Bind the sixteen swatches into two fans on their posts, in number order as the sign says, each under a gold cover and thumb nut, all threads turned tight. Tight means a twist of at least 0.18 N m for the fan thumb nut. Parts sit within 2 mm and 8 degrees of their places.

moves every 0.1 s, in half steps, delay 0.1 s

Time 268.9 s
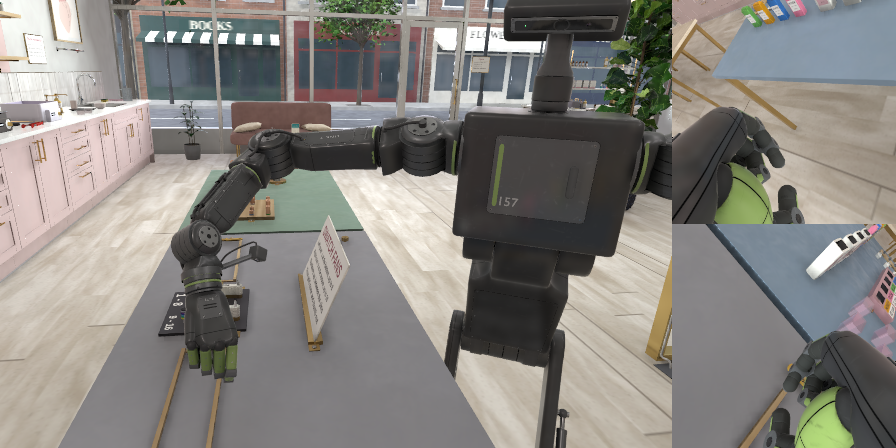C518 R461621404499600500543500410008t517531606i518563607m507543574r490540566l479539559e471545491 L653576335500600500553500585008t517470607i518436608m507457574r490460566l478461560e724536407

R498498504
hold
hold
hold
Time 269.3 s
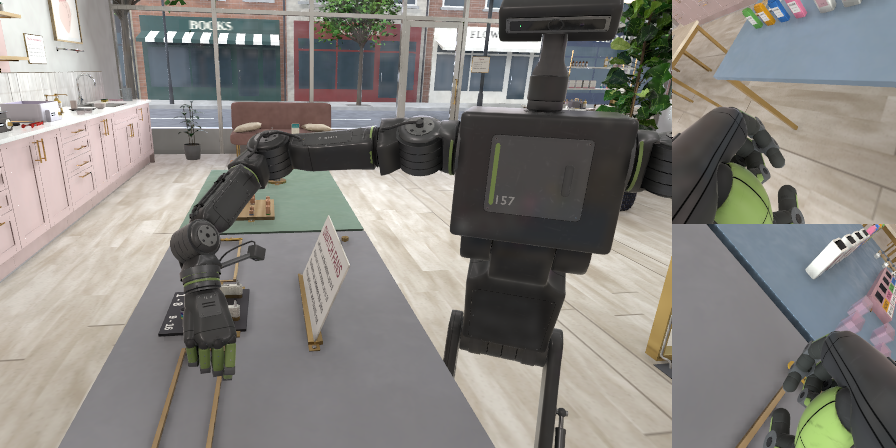C518 R460621405499600500542500409008t517531606i518563607m507543574r490540566l479539559e470546491 L652575337500600499553501585008t517470607i518436608m507457574r490460566l478461560e723537406

hold
hold
hold
hold
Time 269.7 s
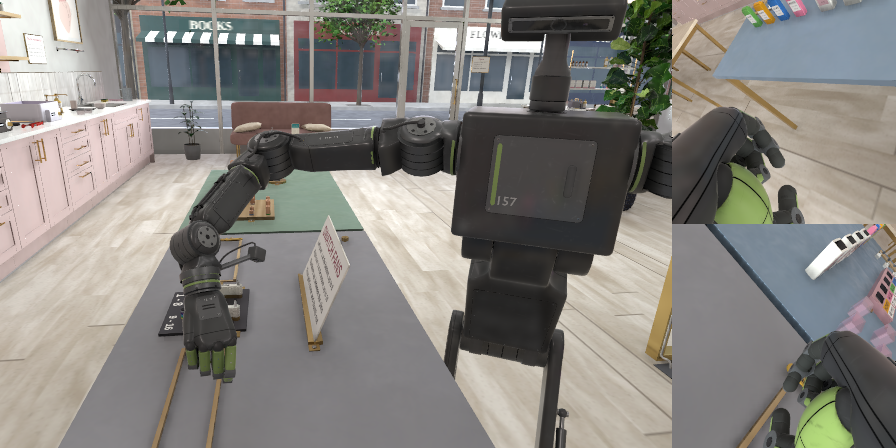C518 R461621404499600500542500409008t517531606i518563607m507543574r490540566l479539559e470546491 L652576336500600499553500585008t517470607i518436608m507457574r490460566l478461560e723537406

R500502490500502500500
R501504478500506500500
R500510458500512500500
R496516442500516500500
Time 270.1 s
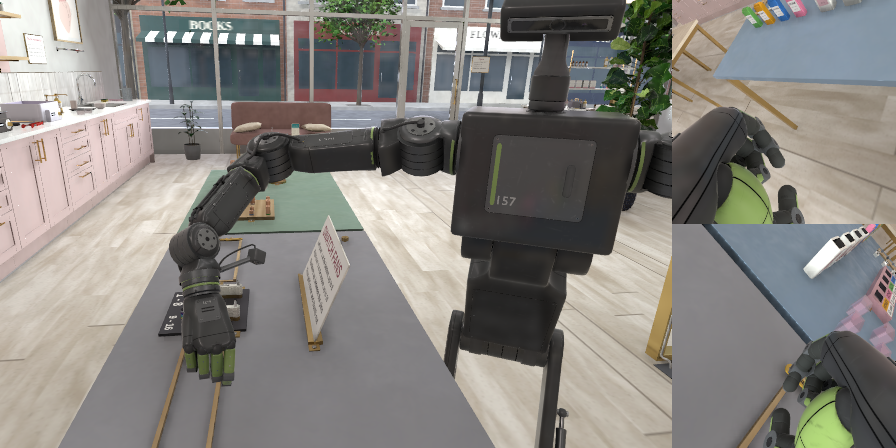C518 R461622401499600500540500408008t517531606i518563607m507543574r490540566l479539559e470548487 L652576336500600499553500585008t517470607i518436608m507457574r490460566l478461560e723537406

R497520426500520500500
R497522420500524500500
R499520422498522500500
R498518436498518502500
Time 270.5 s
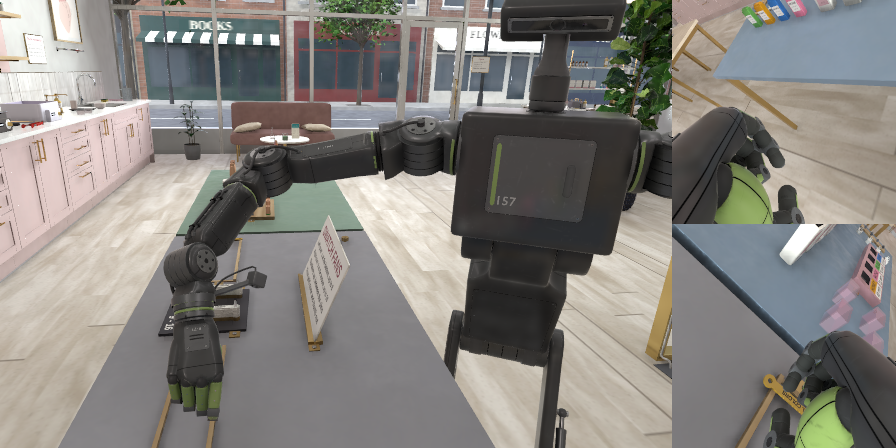C518 R460627385500600500525500403008t517531606i518563607m507543574r490540566l479539559e471554474 L652576336500600499553500585008t517470607i518436608m507457574r490460566l478461560e723537406

R498512454500514502500
R499506472500510500500
R500502488
hold
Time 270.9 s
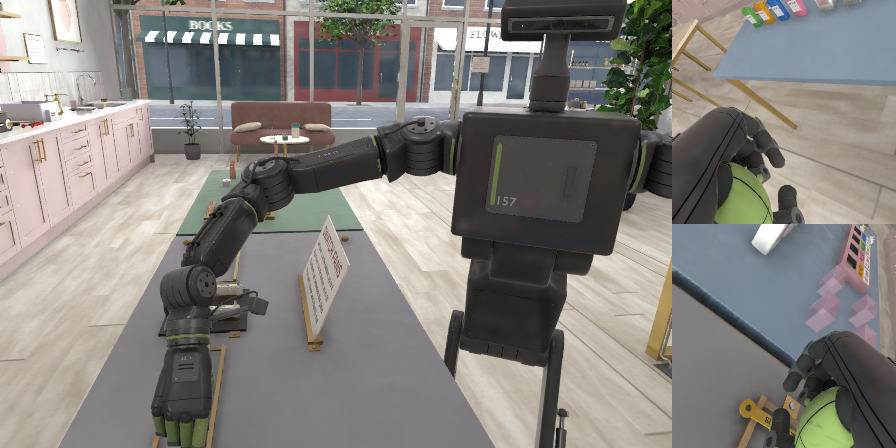C518 R459630376500600500516500401008t517531606i518563607m507543574r490540566l479539559e472556467 L652576336500600499553500585008t517470607i518436608m507457574r490460566l478461560e723537407

hold
hold
R498506504
R496516506
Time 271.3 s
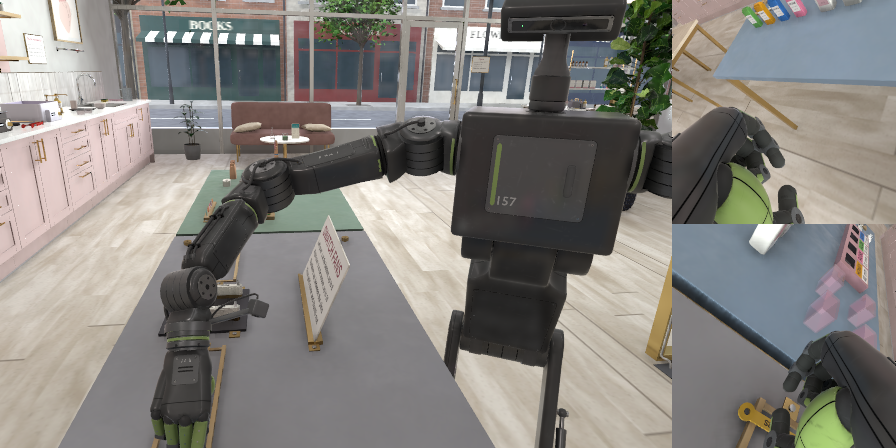C518 R459630376500600500516500401008t517531606i518563607m507543574r490540566l479539559e472557467 L652576336500600499553501585008t517470607i518436608m507457574r490460566l478461560e723537407

R496528510e502508494
R494536510500502500500
R494536508
R498532506
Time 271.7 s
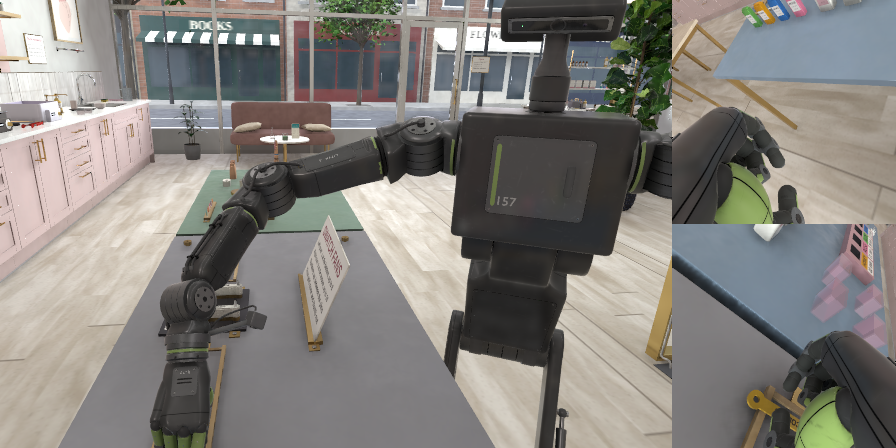C518 R458638377500600500515500401008t517531606i518563607m507543574r490540566l479539559e473559466 L652576336500600499553500585008t517470607i518436608m507457574r490460566l478461560e723537407

R500520504
R500510502
hold
hold
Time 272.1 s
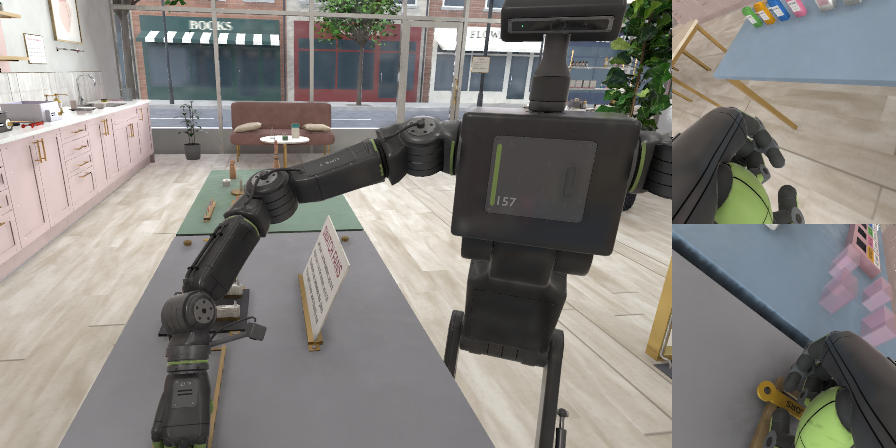C518 R458641378500600500515500401008t517531606i518563607m507543574r490540566l479539559e474561465 L652576336500600499553500585008t517470607i518436608m507457574r490460566l478461560e723537407

hold
Rt500505500i500496500
hold
Ri500496500
Ri500496500
Rt500501500i501496500
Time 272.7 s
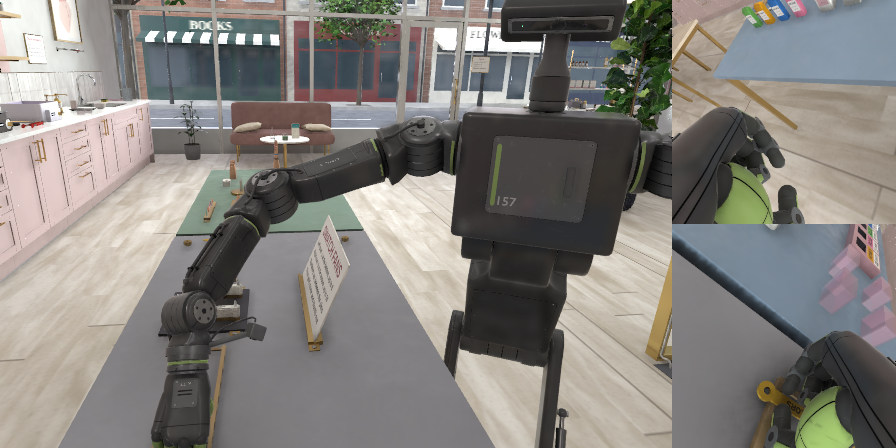C518 R458641378500600500515500401001t518535606i518559607m507543574r490540566l479539559e474561465 L652576336500600499553500585008t517470607i518436608m507457574r490460566l478461560e723537407

Rt500498500i500499500
Rt500501498i500498498m500500498r500501498l500500499
Rm500500497r500500497l500500497
Rt500503499i500497499m500500497r500500497
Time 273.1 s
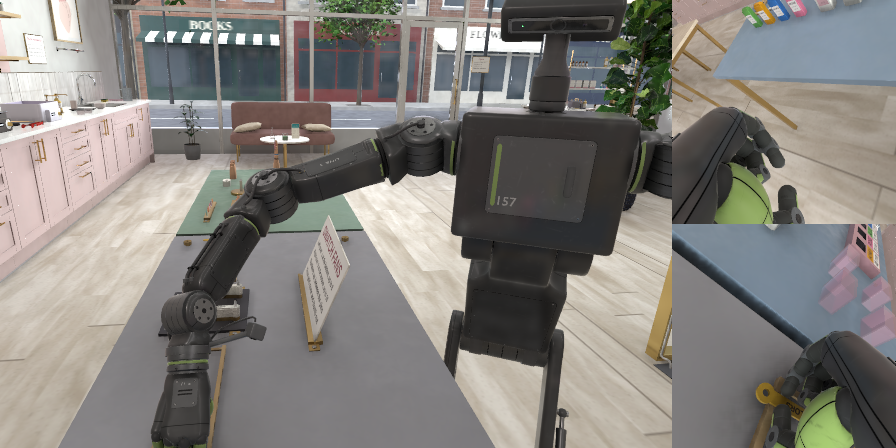C518 R458641378500600500515500401001t517534606i518557607m507543573r490540565l479539559e474561465 L652576336500600499553500585008t517470607i518436608m507457574r490460566l478461560e723537407

Rm500500497r500500497l501500497
Rm500500497r500500497l501501498
Rm500500497r500501498l500501498
Rm500500497r500501498
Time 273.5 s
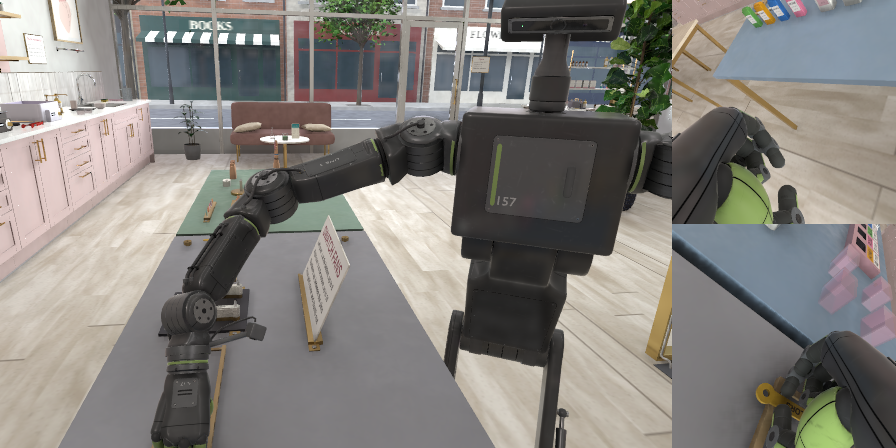C518 R458641378500600500515500401001t517534606i518557608m507543569r490540561l479540555e474561465 L652576336500600499553500585008t517470607i518436608m507457574r490460566l478461560e723537407

hold
R502494502
R502488502
R500478502
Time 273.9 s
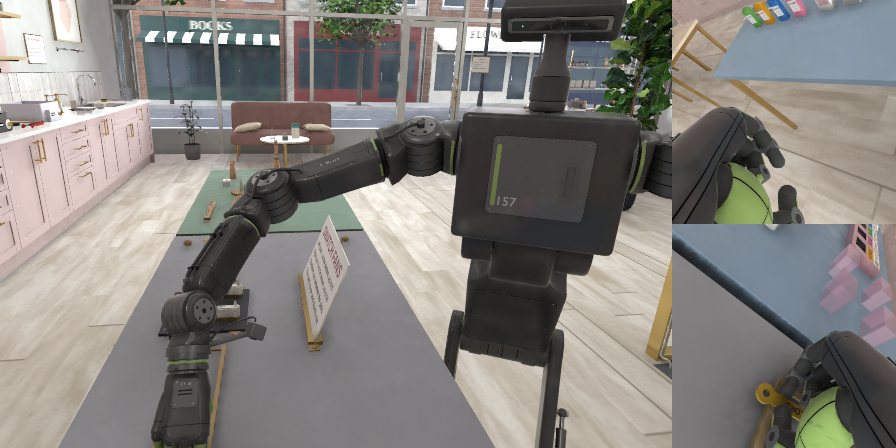C518 R458640378500600500515500401001t517534606i518557608m507543567r490541559l478540554e474561466 L652576336500600499553500585008t517470607i518436608m507457574r490460566l478461560e723537407

R506466500500498498500m500501500r500501500
R516454497500494496500
R532448489500488494500
R553446484502482492500
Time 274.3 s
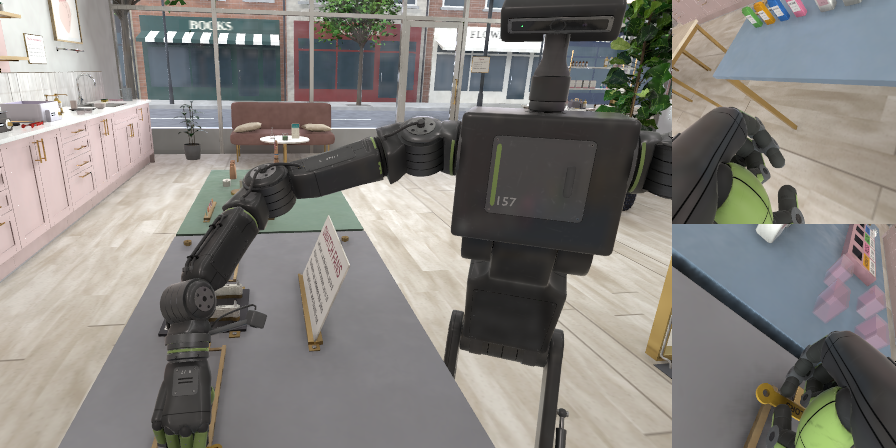C518 R460633377502600500518500402001t517534606i518557608m507544567r490541560l478540554e472557467 L652576336500600499553500585008t517470607i518436608m507457574r490460566l478461560e723537407

R567450480502478492500
R571458479502476492500e501486478
R561468480502480492500
R545478486502486492500
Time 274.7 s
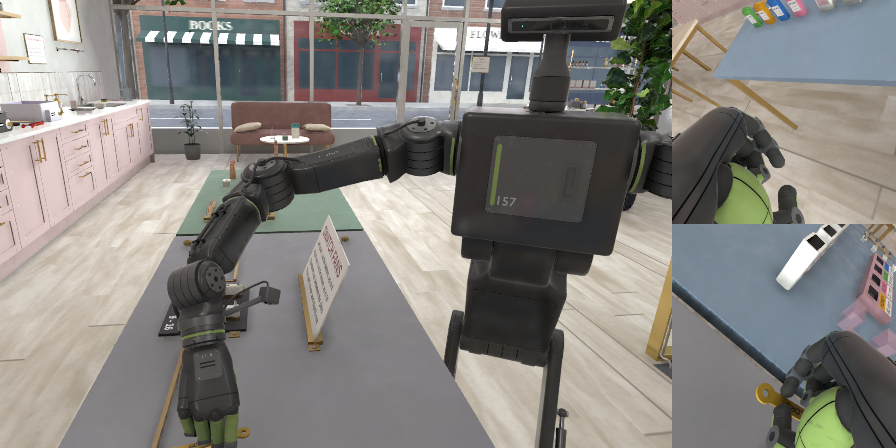C518 R474623372507600503534500406001t517534606i518557608m507544567r490542560l478540554e472554463 L652576336500600499553500585008t517470607i518436608m507457574r490460566l478461560e723537407

R524488495502492494500
R510494498502496496500
hold
hold
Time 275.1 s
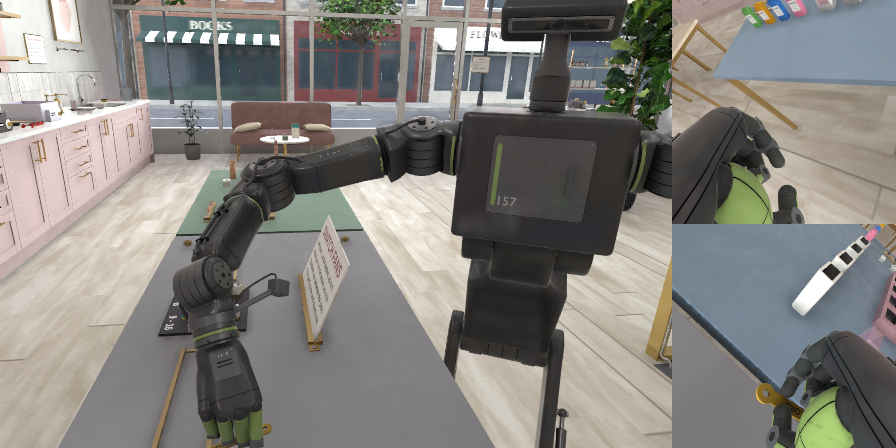C518 R479622371511599505539500408001t517534606i518557608m507544567r490542560l478540554e473555461 L652576336500600499553500585008t517470607i518436608m507457574r490460566l478461560e723537407

hold
B498499499
B493494497
B485488493
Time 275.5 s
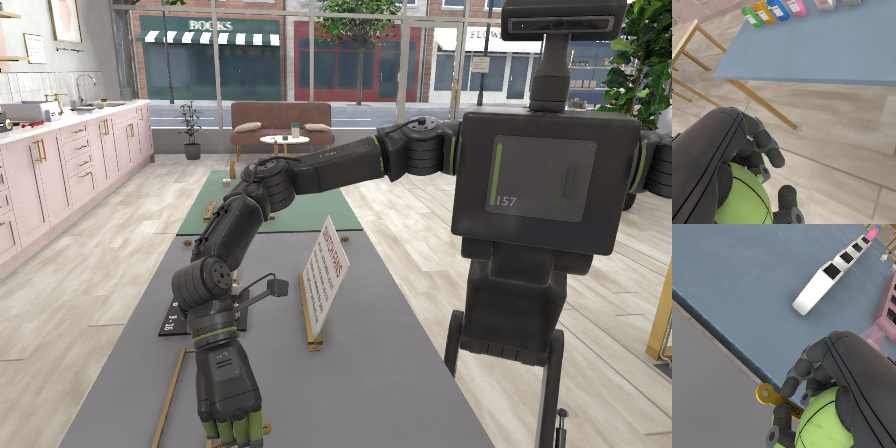C518 R478622372511599505538501408001t517534606i518557608m507544567r490542560l478540554e472555463 L652576337500600500553500585008t517470607i518436608m507457574r490460566l478461560e723537408

B477482489
B469476485
B463471482
B457467479
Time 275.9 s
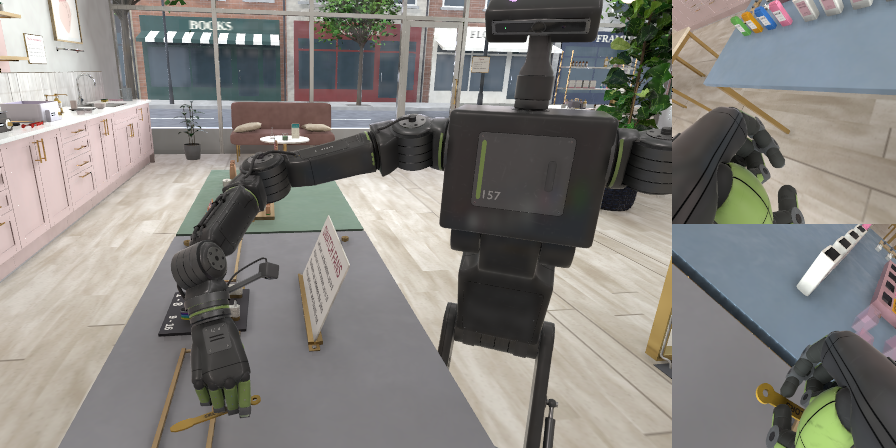C518 R469621393511599505534500406001t517534606i518557608m507544567r490542560l478540554e468555484 L641576350500600499557500582008t517470607i518436608m507457574r490460566l478461560e715536418

B452463477
B449460475
B447459474
B446459473
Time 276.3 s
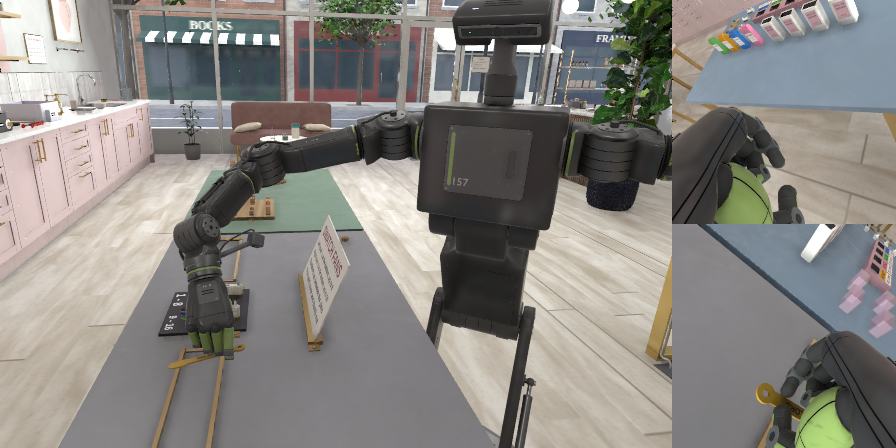C518 R456622429512599504527500404001t517534606i518557608m507544567r490542560l478540554e461555520 L625576374500600499563501578008t517470607i518436608m507457574r490460566l478461560e704537436

B445458473
B446459474
B448461475
B453464477
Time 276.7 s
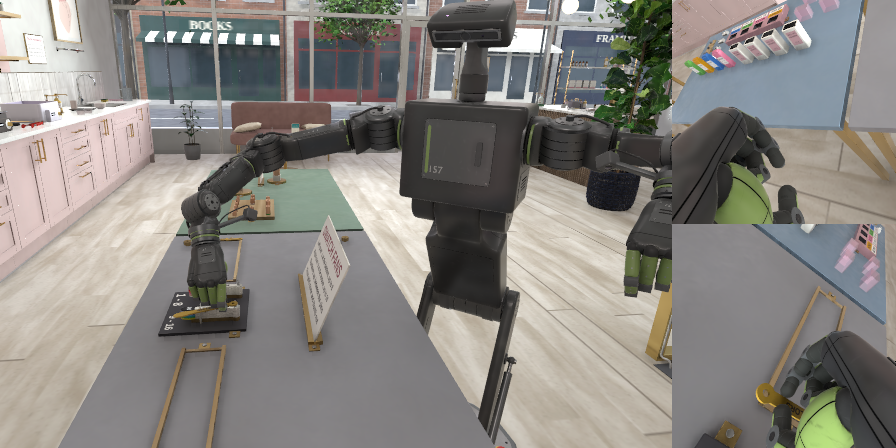C518 R445622469512599502520500402001t517534606i518557608m507544567r490542560l478540554e458555558 L609575401500600499569501573008t517470607i518436608m507457574r490460566l478461560e693537456

B457467479
B463471482
R502498498 B469476485
B477482489
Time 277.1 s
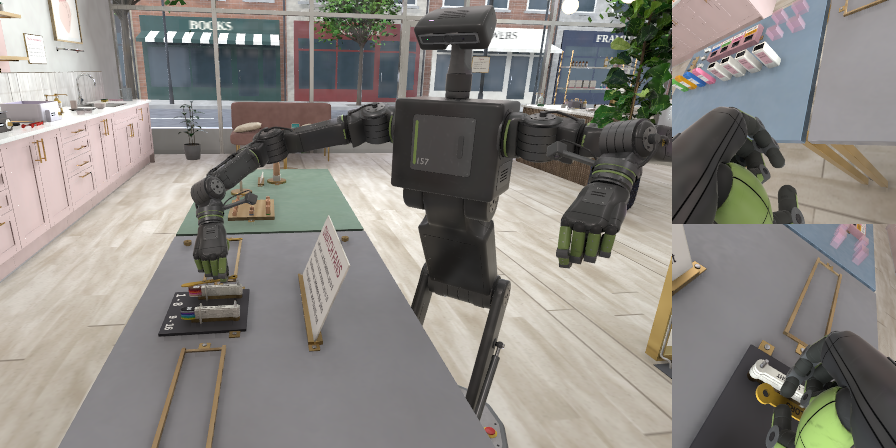C518 R440622498512599502514500401001t517534606i518557608m507544567r490542560l478540554e457555586 L599575421500600499573501569008t517470607i518436608m507457574r490460566l478461560e685537470

B485488492
B493494496
hold
hold
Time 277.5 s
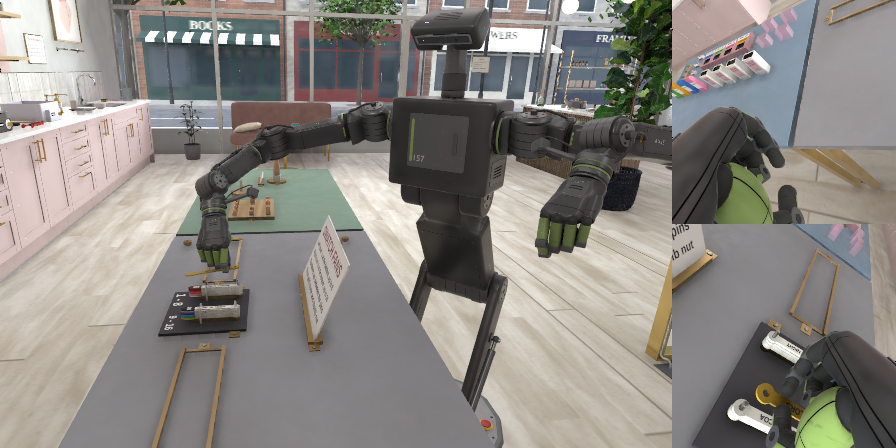C518 R439621505512599502513500401001t517534606i518557608m507544567r490542560l478540554e457555593 L597575426500600499574501568008t517470607i518436608m507457574r490460566l478461560e684537474

hold
hold
hold
hold
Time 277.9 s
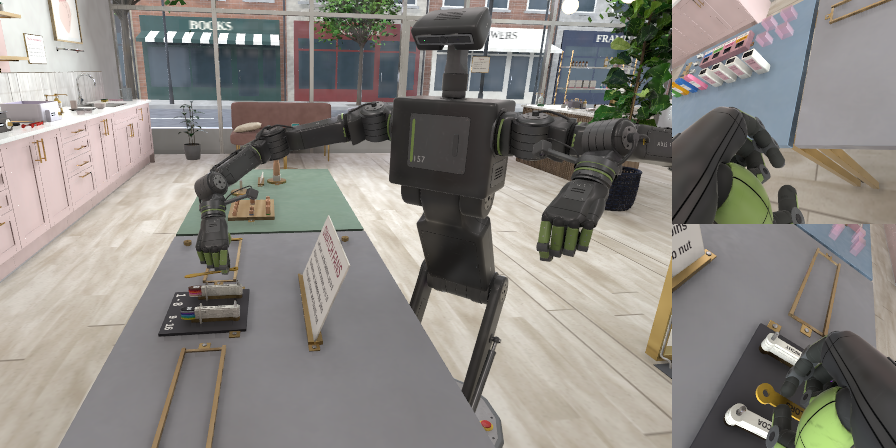C518 R439622504512599502513500401001t517534606i518557608m507544567r490542560l478540554e457555593 L597576425500600499574500568008t517470607i518436608m507457574r490460566l478461560e684537474

hold
hold
hold
R504498510
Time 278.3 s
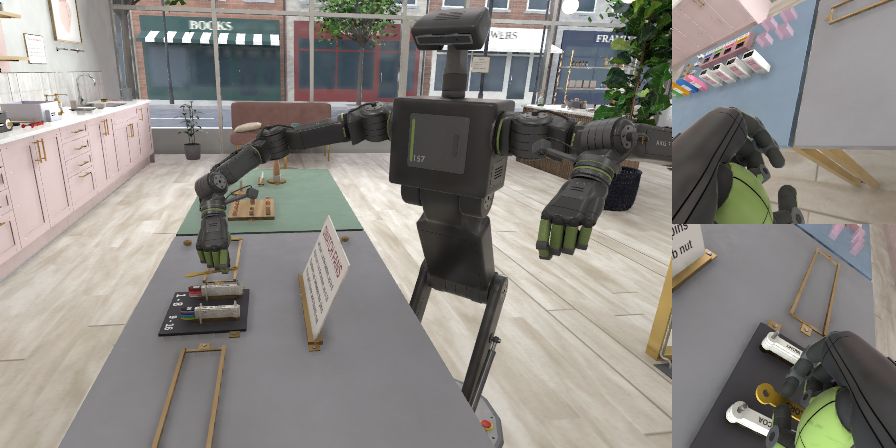C518 R439622505512599502513500401001t517534606i518557608m507544567r490542560l478540554e457555593 L597576425500600499574500568008t517470607i518436608m507457574r490460566l478461560e684537474

R507496520
R505496518
hold
hold
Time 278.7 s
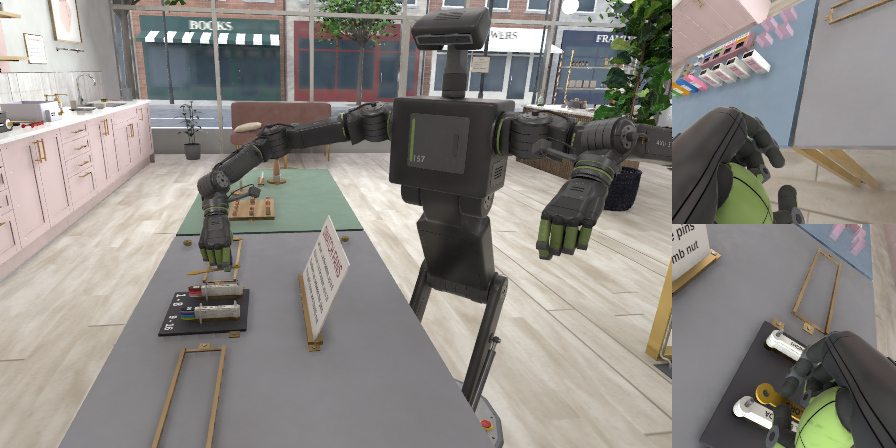C518 R439621507512599502513500401001t517534606i518557608m507544567r490542560l478540554e457554596 L597576425500600499574501568008t517470607i518436608m507457574r490460566l478461560e684537474

hold
R500504500
R500510500500500502500
R502516500500500504500
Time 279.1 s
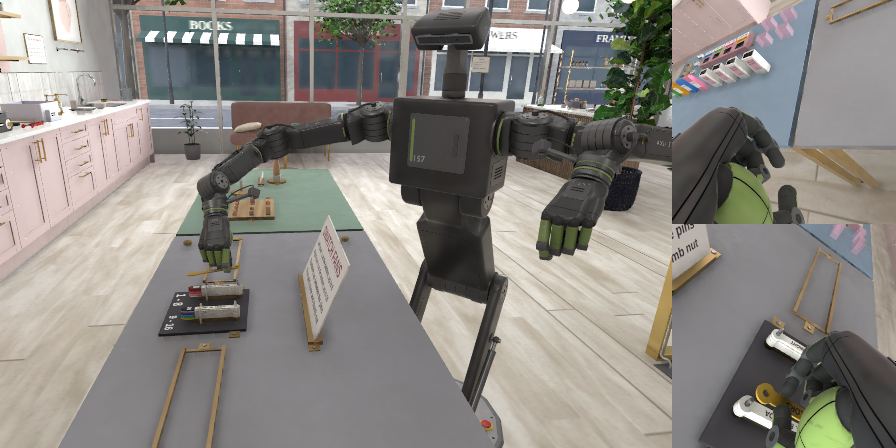C518 R439623507511599502513500401001t517534606i518557608m507544567r490542560l478540554e457555596 L597576425500600499574500568008t517470607i518436608m507457574r490460566l478461560e684537474

R504522498500502504500
R504524498498502504500
R502522498
R502520500500500504500
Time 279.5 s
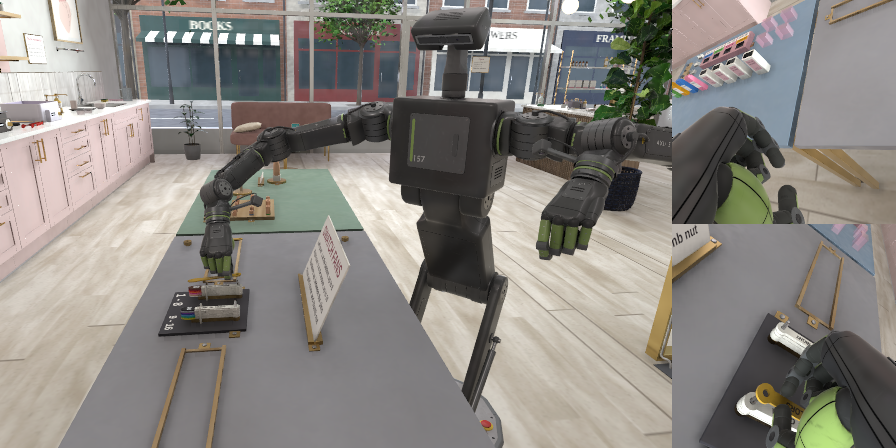C518 R439628506509600501512500401001t517534606i518557608m507544567r490542560l478540554e458557595 L597576425500600499574500568008t517470607i518436608m507457574r490460566l478461560e684537474

R502516502500500504500
R502516502500500508500
R502514502498500512500
R502510502498500512500
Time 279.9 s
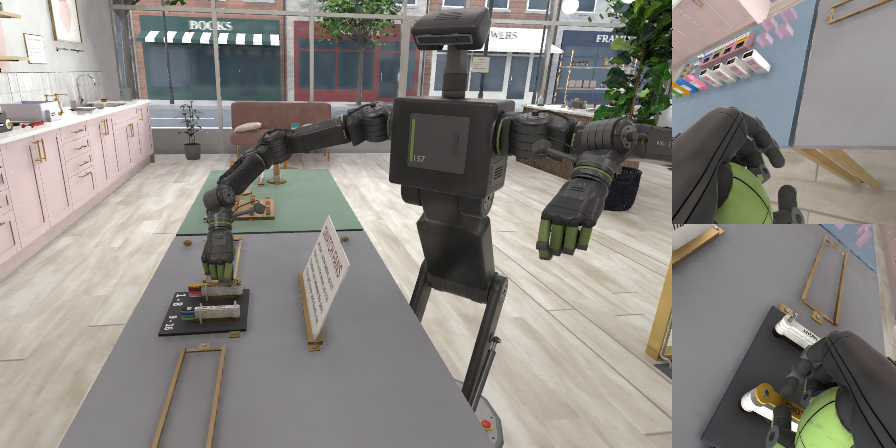C518 R440632506503600501512500401001t517534606i518557608m507544567r490542560l478540554e458558595 L597576425500600499574500568008t517470607i518436608m507457574r490460566l478461560e684537474

R500504502t501502499
R502500502500500502500t500501500i500499500
Rt500499500i500501500
Rt500496501i500504500
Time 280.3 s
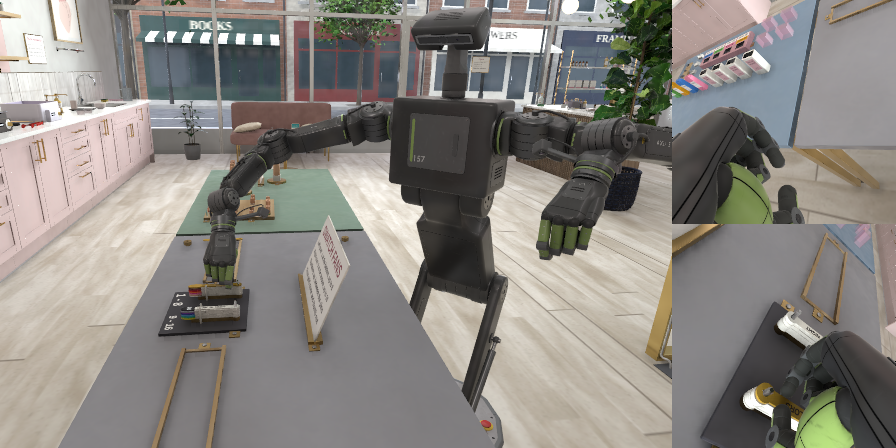C518 R439633506500600500512500401002t517534606i518557608m507544567r490542560l478540554e458558596 L597576425500600499574500568008t517470607i518436608m507457574r490460566l478461560e684537474

R500498500t500495501i499506500
Rt500498500m500499504r500500502l500500502
Rm500499505r500500503l500500503
Rm500500505r500501503
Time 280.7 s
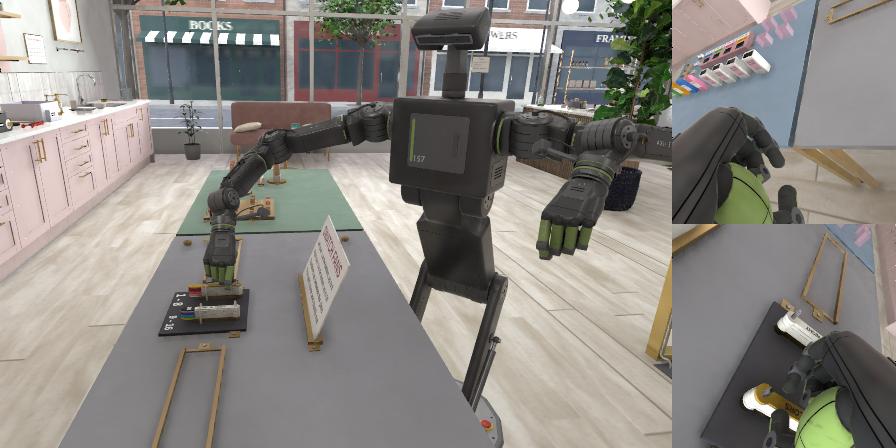C518 R439633506500600500512500401007t517531607i518563608m507543570r490541561l478540556e458558596 L597576425500600499574500568008t517470607i518436608m507457574r490460566l478461560e684537474

Rm499500504r500500502l500500502
Rr500500502
Rl500500501
Rr500499501
Rr500499501l501500501
R500494502
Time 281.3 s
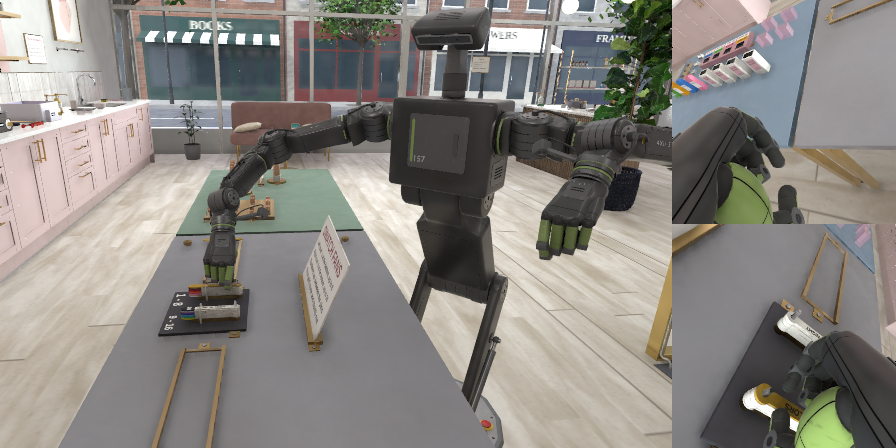C518 R439633506500600500512500401007t517531607i518563608m506543574r490541564l478540558e458558596 L597576425500600499574500568008t517470607i518436608m507457574r490460566l478461560e684537474

R500476502r500499501l500499501
R500456502l500499501
R502444502
R502446502
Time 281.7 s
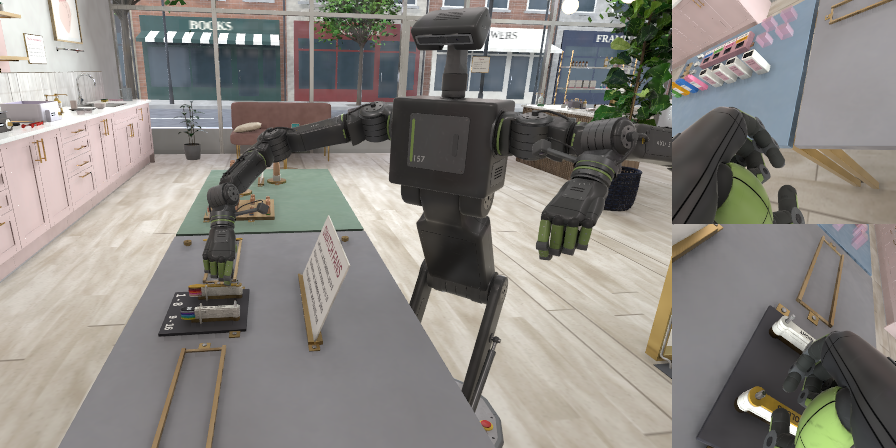C518 R439627506500600500512500401007t517531607i518563608m506543574r490540566l478539560e457555597 L597576425500600499574500568008t517470607i518436608m507457574r490460566l478461560e684537474

R502468502
R500488502
hold
hold
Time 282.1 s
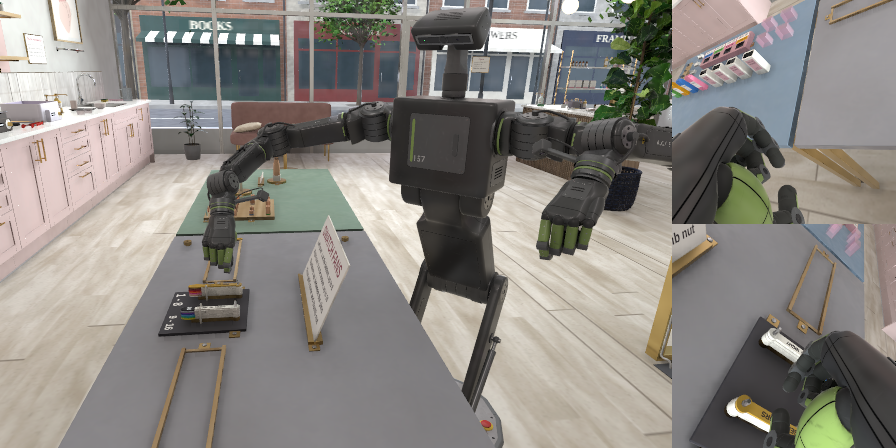C518 R439621506500600500512500401007t517531607i518563608m506543574r490540566l479539560e457553598 L597576425500600499574500568008t517470607i518436608m507457574r490460566l478461560e684537474

hold
Rt500497504i499504506m500500505
Rt500486514i500517515m499504521
Rt502470517i502531516m499526542
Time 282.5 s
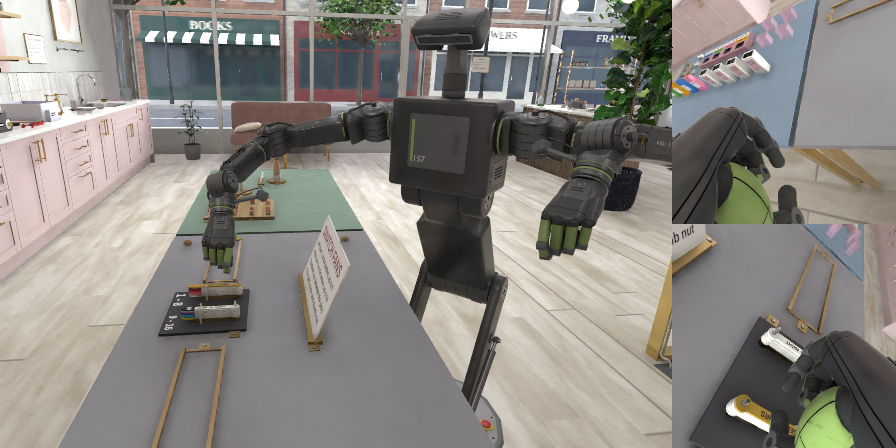C518 R439621506500600500512500401016t518526613i517571617m505543582r490540566l479539560e457553598 L597576425500600499574500568008t517470607i518436608m507457574r490460566l478461560e684537474

Rt499466511i507534507m499549542
Rt499474503i503521501m501556526
Rt497488499i504508500m501534507
Rt498494498i502503499m501517500
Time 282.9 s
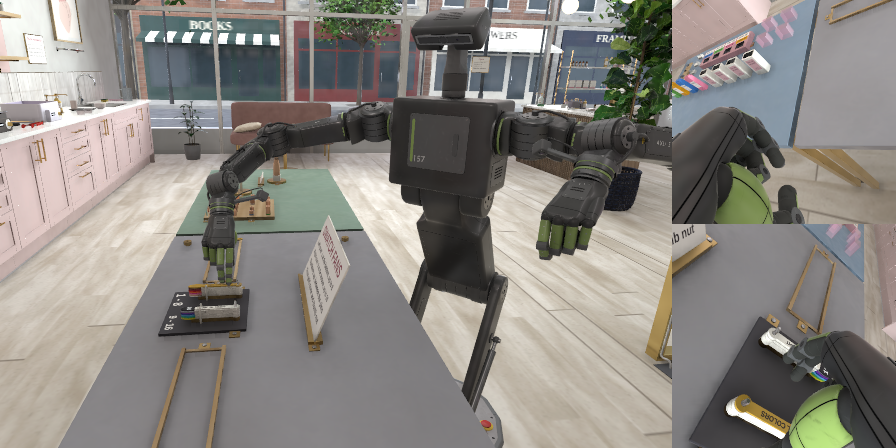C518 R439621506500600500512500401096t517490624i522605625m506600626r490540566l479539560e457553598 L597576425500600499574500568008t517470607i518436608m507457574r490460566l478461560e684537474

hold
hold
hold
hold
R496498512500506500500t500509502i500498500m500495500e500488510
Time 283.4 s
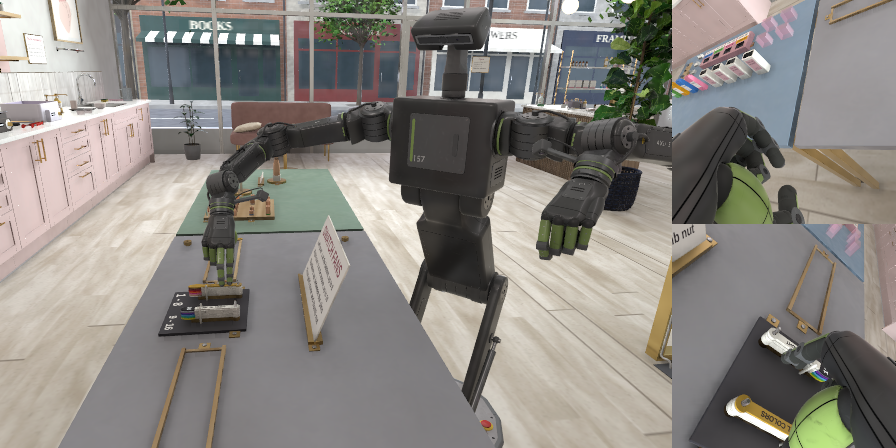C518 R439621506500600500512500401096t515487623i523602626m506606625r490540566l479539560e457553598 L597576425500600499574500568008t517470607i518436608m507457574r490460566l478461560e684537474

R487498526500516500500t500519502i500490500m500487500
R472500547500528500500m500487500
R462502565500540500500t500512500i501495498m500488500
R451504582500550500500t500512500i501493499m500488500
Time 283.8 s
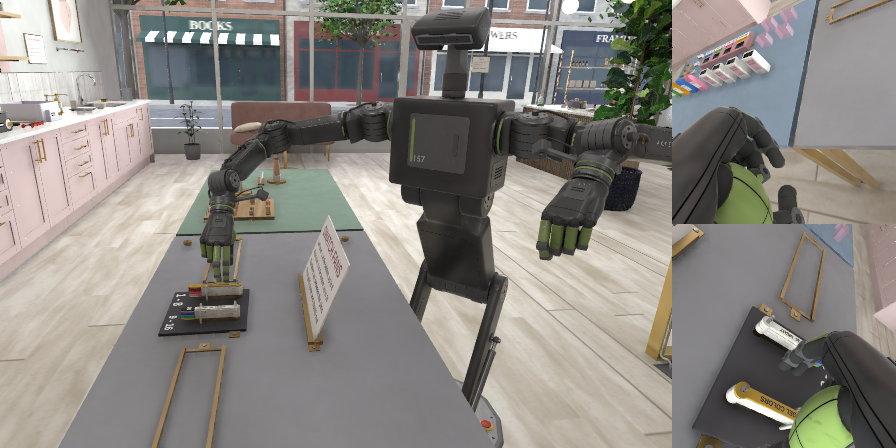C518 R435622513500600501497501400072t515505625i523592626m506593625r490540566l479539560e458550606 L597576425500600499574500568008t517470607i518436608m507457574r490460566l478461560e684537474

R444504594500558500500t500514500i500489500m501488500
R442504596498560500500i500488500m501488500
R442504594498560500500t500503500i500488500m500494500
R442504594500562500500t500502500i500495500m500495500
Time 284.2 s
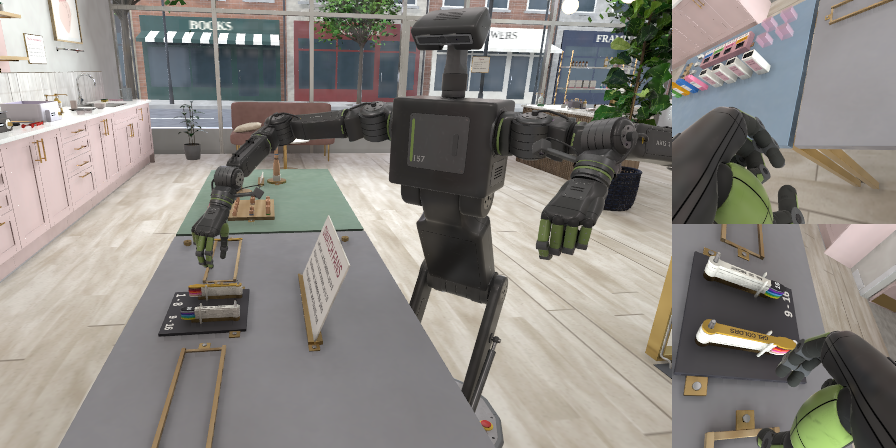C518 R423623533500600500456500410045t515519625i524579625m507578625r490540566l479539560e461546620 L597576425500600499574501568008t517470607i518436608m507457574r490460566l478461560e684537474

R440502596500562500500t500498500i499500500m500499500
R440504596500562500500t500509498i500497499m500495499r500500499l500500499
R442504598500562500500t500500499i500499500m499500500r500500501l501500500
R442502596500562500500t500509498i500494499m500496499r500500499l500500499
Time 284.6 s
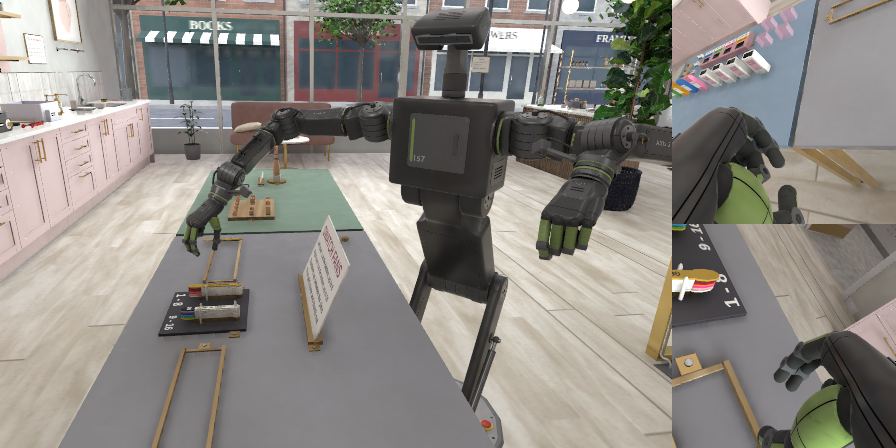C518 R410624553500600500421500439036t515523624i523574625m506574625r490540565l479539559e465542628 L597576425500600499574500568008t517470607i518436608m507457574r490460566l478461560e684537474

R440504598500562500500t500497501i500500501m500500501r500500501l500500501
R440504596500562500500
R442504596502562500500i500502500
R442502594502562500500
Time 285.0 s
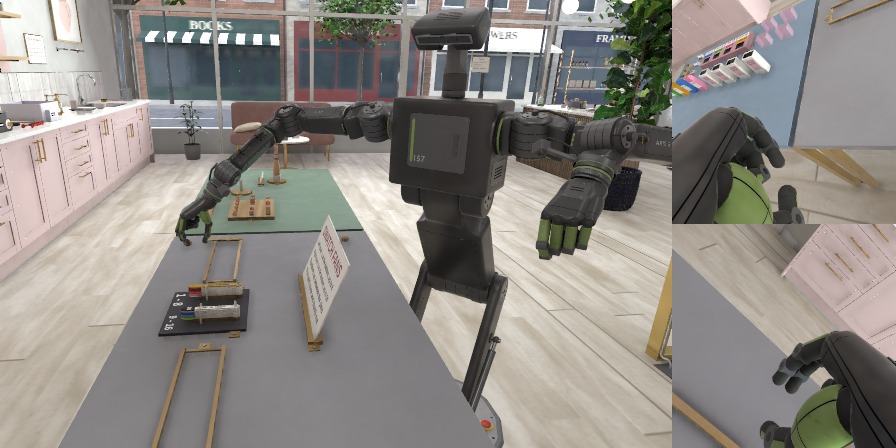C518 R397625574500600500402500481038t515521624i524574626m506573626r490540566l479539560e466541630 L597576425500600499574500568008t517470607i518436608m507457574r490460566l478461560e684537474

R445504592500560500500
R449504584500554502500
R457502572500546502500
R470500551500532500500
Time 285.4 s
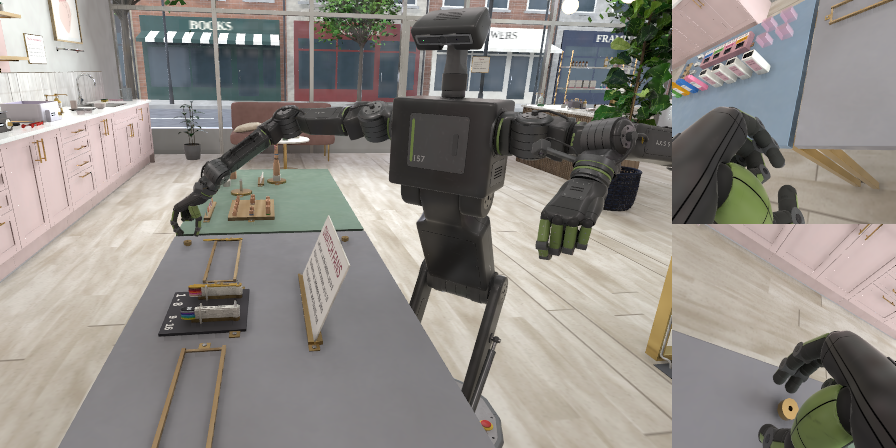C518 R385627593500600500403500523038t515520625i523574625m506574626r490540566l479539560e465544627 L597576425500600499574500568008t517470607i518436608m507457574r490460566l478461560e684537474

R483500533502520500500
R493500516502510500500
hold
R502496500
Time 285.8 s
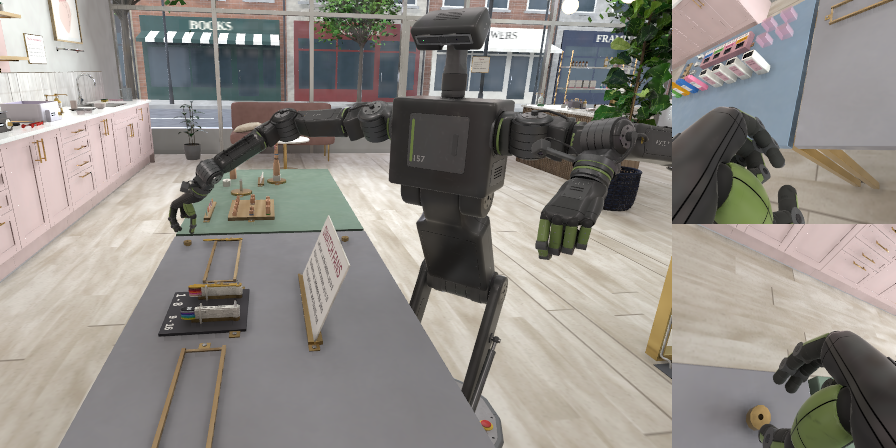C518 R382627599500600500407500536038t515520625i523574625m506574626r490540566l479539560e464545626 L597576425500600499574500568008t517470607i518436608m507457574r490460566l478461560e684537474

hold
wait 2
R504506502
R506516502
R508530502
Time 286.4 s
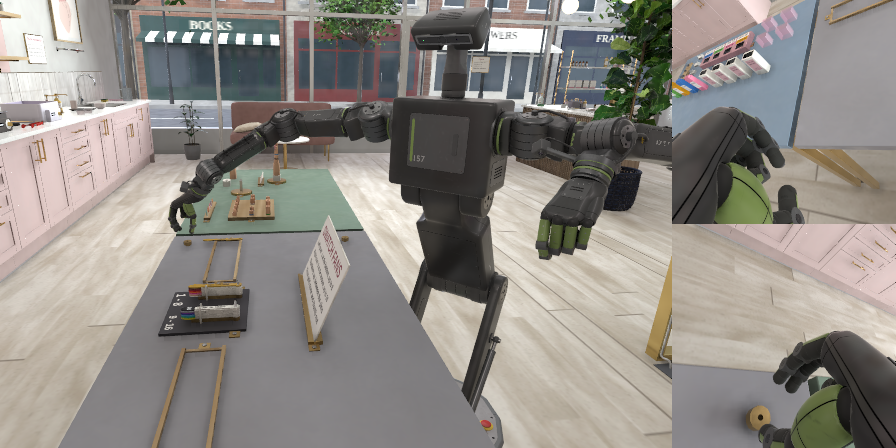C518 R382628599500600500407500536038t515520625i523574625m506574626r490540566l479539560e464545625 L597576425500600499574500568008t517470607i518436608m507457574r490460566l478461560e684537474

R508538502e496508488
R506538502e495506484
R504528502e493512486
R504518500
